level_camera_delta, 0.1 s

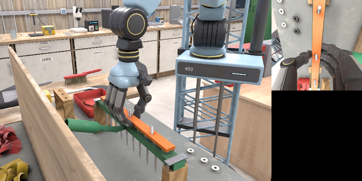R -22 343 677, 0 100 0, -85 0 -52, 23, tips 0 -25 176, 30 21 178, 0 20 178, -30 20 178. Camera 495, 0 36 93, 100 1 0

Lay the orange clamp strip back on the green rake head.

R500500500500500500495t500501500i500499500m500499499r500499499
